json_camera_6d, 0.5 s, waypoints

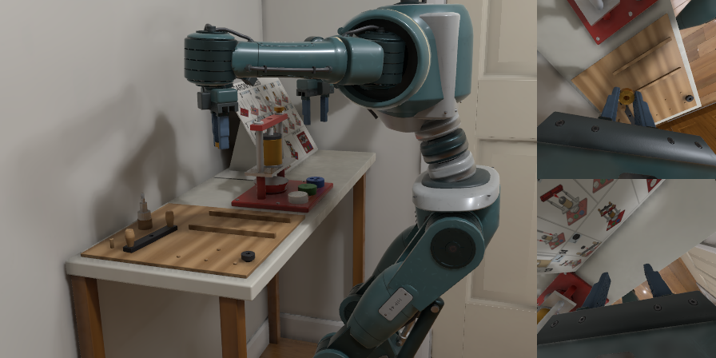R 140 -177 1811, 3 96 26, 76 -19 62, 59. L -105 -82 1354, 3 97 26, 41 22 -88, 24. Base. Camera 455, -3 -97 -26
{"right": {"position": [0.140, -0.177, 1.811], "rotation": [-0.648, -0.182, 0.739, 0.761, -0.190, 0.620], "gripper": 0.059}, "left": {"position": [-0.105, -0.082, 1.354], "rotation": [0.910, -0.131, 0.394, 0.414, 0.223, -0.882], "gripper": 0.024}, "base": [0.000, 0.000, 0.000]}

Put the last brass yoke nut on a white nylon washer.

{"right": {"position": [0.140, -0.177, 1.811], "rotation": [-0.648, -0.182, 0.739, 0.761, -0.189, 0.620], "gripper": 0.059}, "left": {"position": [-0.052, -0.161, 1.422], "rotation": [0.752, -0.195, 0.630, 0.659, 0.174, -0.732], "gripper": 0.000}, "base": [0.000, 0.000, 0.000]}
